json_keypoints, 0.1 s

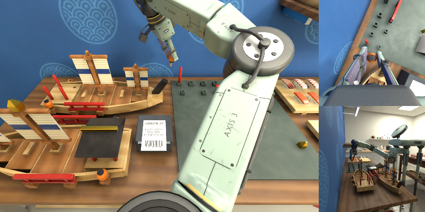R 808 -51 197, 15 -39 -91, -92 -40 2, 24. Base. Head 0 46. Camera 237 0 491, 70 0 -72, 0 -100 0
{"arm": {"points": [790.9, -4.2, 305.8, 828.8, -42.4, 196.2, 788.1, -60.1, 197.3]}, "base": [0.0, 0.0, 0.000], "head": [0.002, 0.801]}

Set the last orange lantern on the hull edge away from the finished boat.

{"arm": {"points": [789.6, 57.3, 315.3, 826.3, 21.0, 205.7, 797.1, 5.1, 206.3]}}
